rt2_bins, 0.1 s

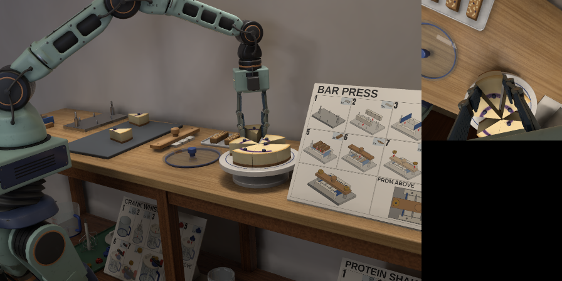R 512 -413 107, -1 0 -100, 67 -74 -1, 48. Base. Camera -711 -1234 538, 75 60 -29, 61 -79 -8

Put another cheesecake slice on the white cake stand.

0 128 127 124 128 128 128 167 128 128 128
